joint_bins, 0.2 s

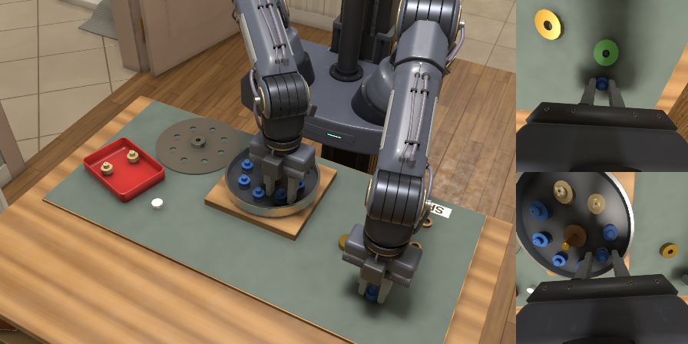R joints -34 55 1 70 -19 68 44, 499 81 60, 0 0 -100, 0 100 0, 35. L joints -7 51 -29 62 3 67 -13, 601 310 29, 0 -1 -100, 1 100 -1, 23. Torso joints 499. Base. Camera 1171 414 822, -63 -36 -69, -49 87 -1

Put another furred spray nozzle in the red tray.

126 124 129 123 129 137 127 82 128 128 128 128 128 128 128 0 128 128 128 128
